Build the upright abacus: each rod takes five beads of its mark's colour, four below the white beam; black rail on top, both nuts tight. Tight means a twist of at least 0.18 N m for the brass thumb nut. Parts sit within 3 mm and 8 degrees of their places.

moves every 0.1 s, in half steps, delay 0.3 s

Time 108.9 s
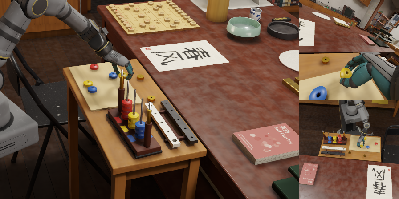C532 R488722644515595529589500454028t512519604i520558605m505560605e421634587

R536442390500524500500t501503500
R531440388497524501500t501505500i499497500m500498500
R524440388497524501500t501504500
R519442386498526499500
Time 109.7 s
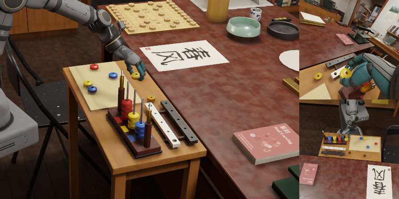C532 R500701605523595524573500431029t513518605i520558606m505559605e410625572

R495450389500520500500t500503500
R493458401500514500500t501506499i500498500m500499500
R493482426
R496502454t501504499
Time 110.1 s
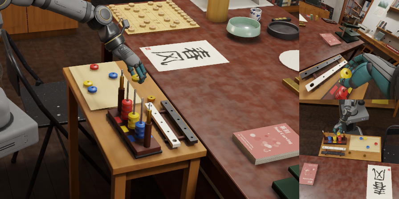C532 R500691584526594521561500421029t512517605i520558605m505559605e402622568

R498512480t500502500
hold
R501502498t500502500m500499500
hold
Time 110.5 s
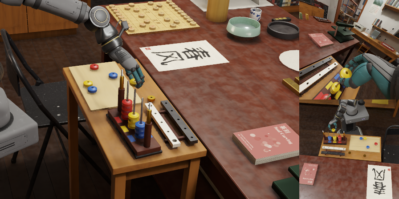C532 R499688572526594520558501419028t513518604i521558606m505560605e396621566

Rt500502500i499499500
R502502501
R504510501
R506518502
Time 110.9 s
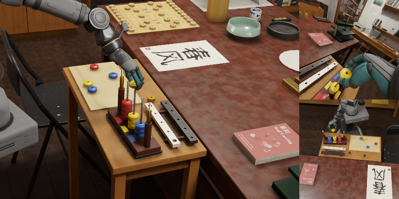C532 R499689571526594519558500419029t513517605i521558606m505560605e396621566

R506526502
R503532503
R502548501
R500564500
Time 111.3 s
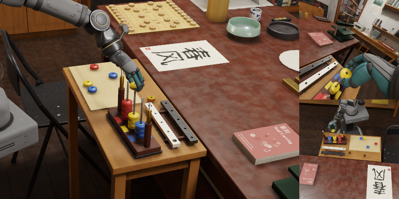C532 R499691571526594519558500419029t512517605i520558606m505559605e397621566

R500580500
R500584500
R502574501
R500558500t500501500
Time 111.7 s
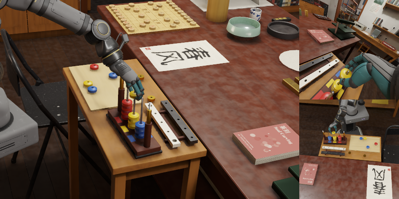C532 R499700571526595519558500419029t512517605i520558606m505559605e400622566

R500534500i500499500
Rt500499500i500501500m500501500
Rt500499500i500502500m500502500
Rt500498500i500503500m500503500
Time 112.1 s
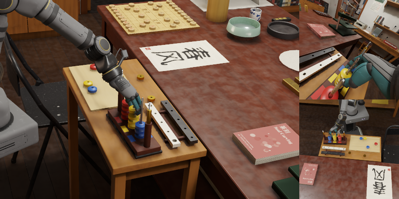C532 R499712572526595519558500419029t512517605i520558606m505559605e407623567

Rt500497500i500503500m500503500
Rt500495500i500507500m500505500
Rt500497500i500505500
Rt500499500m500502500
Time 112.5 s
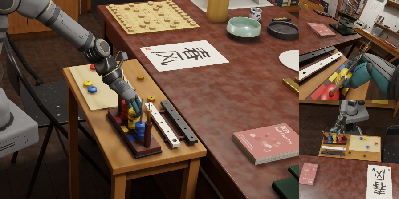C532 R499713572526594519558500419033t512515605i520560606m505562605e408624567

Rm500501500
Rm500501500
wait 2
R485494489
R466490481t500499499i500502499m500503500
R446486480
R434486495
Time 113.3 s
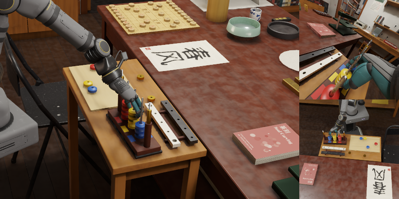C532 R499713572526594519558500419041t512512605i520566606m505565605e408624567

R432494532499504502500
R436504574499506502500
R444512606499510502500
R449514618499512502500
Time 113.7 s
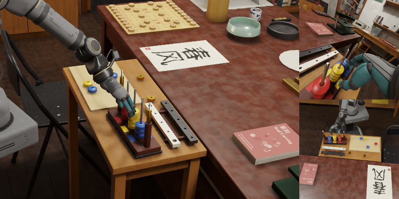C532 R491711569527594519558500419044t512512604i520567605m505568605e400622566

R454514622499512502500
R457514623500512500500
R465514625500512500500
R471514627500514500500
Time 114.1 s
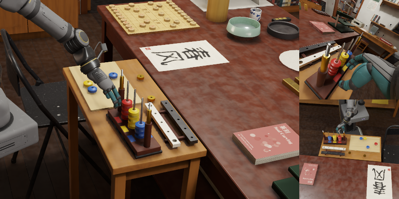C532 R480712587528595517553500415044t512511604i520568605m505568605e398621569

R479514628499514502500e574532552
R485514630500514500500
R491514630502512501500
R495514631502512501500
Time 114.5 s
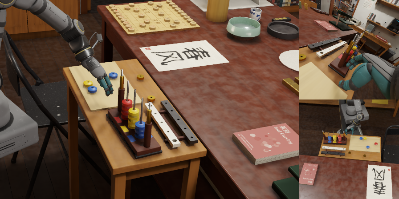C532 R474714606529595515547500412044t512511604i520568605m505568605e405624575

R502512629502512501500
R508512629500512500500
R512516622500508500500
R516522613501506498500
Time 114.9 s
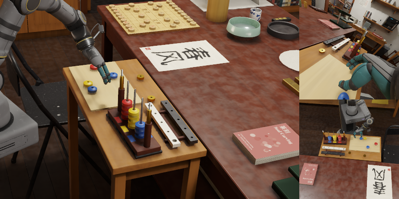C532 R472717629530595512539500408044t512511604i520568605m505568605e417632587

R515534581
R518542548
R513532519
hold
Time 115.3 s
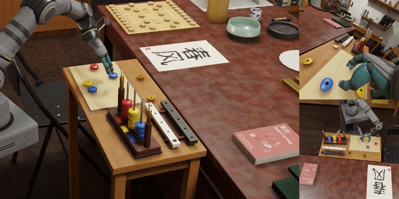C532 R473720654530595509533499405044t512511604i520568605m505568605e425651606

hold
hold
R506510502
R509522503502500501500
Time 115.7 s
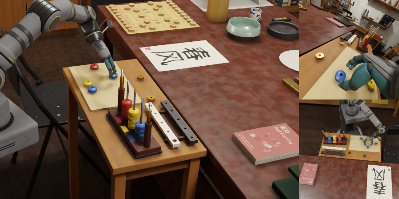C532 R475726658531595510533499405044t512511604i520568605m505568605e425655608

R511530504
R510526501502498501500t501503500i500497500m500497500
R506520500t501505500i500495500m500495500
Rm500495500
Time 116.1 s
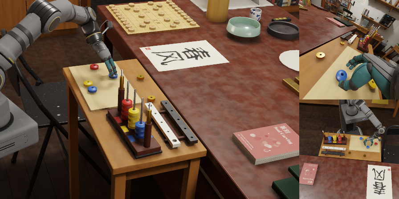C532 R476727658531595510533500406044t512511604i520568605m505568605e426656609

Rt500504500i500495500m500495500
R500500500t500503500i500496500m500496500
Rt500499500i500501500m500499500
R500498500t500504500i500499500m500498499
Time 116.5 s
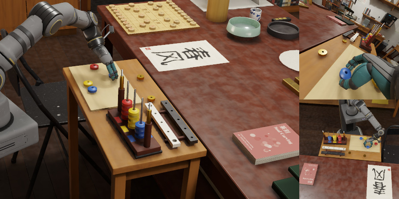C532 R477731659530595511534500406036t513515604i520564605m505564605e427658609

R501482498t500507499i500497500m500497499
R504462493t500504500i500498500m500498500
R513446475t500503500i500498500m500497500
R523442451500502500500t500504500i500498500
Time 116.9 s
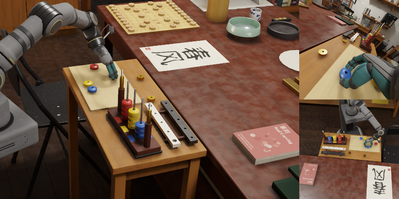C532 R477731659530595511534500406032t513517604i520562605m505561605e427658609

R536446421500504500500t500506499i500497500m500497499
R545450401500506500500m500497499
R551452390500508500500t501507499i499496499m500496499
R551452389500510500500t501506499
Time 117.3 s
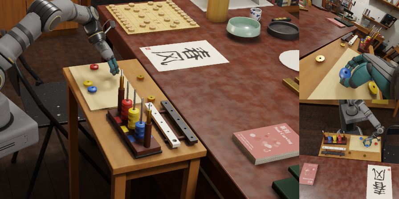C532 R479724655531595511534500406029t513519604i520560605m505560605e426653605

R551452389500510500500t501505499
R551454389499510502500t500504500i500498500m500498500
R551454389497510501500t500503500
R551454389497510501500
